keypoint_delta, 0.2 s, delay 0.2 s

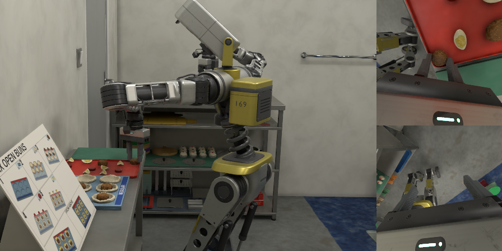R 98 294 2269, 0 100 0, 52 0 85, 110. L -197 541 1865, 0 100 0, -88 0 47, 36. Camera 1429, 1 21 98, 100 -3 0

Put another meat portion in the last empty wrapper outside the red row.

L500488499504500498495500502
